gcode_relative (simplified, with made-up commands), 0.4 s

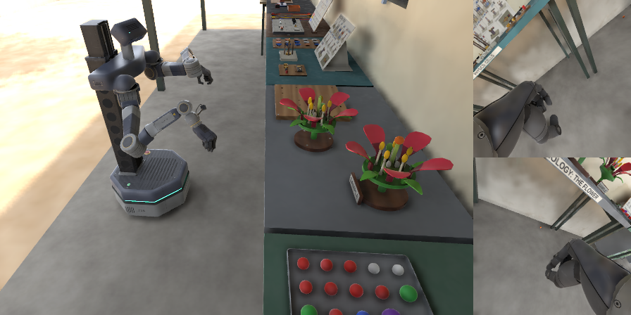R 527 -400 702, 2 0 -100, 89 -45 2, 0, tips 15 39 124, 17 51 126, 6 43 69, -10 41 61, -21 40 55. L 370 370 719, -1 0 -100, -100 0 1, 11, tips 17 -28 107, 17 -65 108, 6 -43 74, -10 -40 66, -21 -39 59. Base. Camera 774 -1590 1519, -8 81 -58, 100 9 -2

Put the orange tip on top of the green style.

T1 G91 G1 X0.1 Y0.2 Z-5.8
T2 G91 G1 X-0.5 Y-0.7 Z-5.1 A0.0 B0.0 C0.0 S11.4
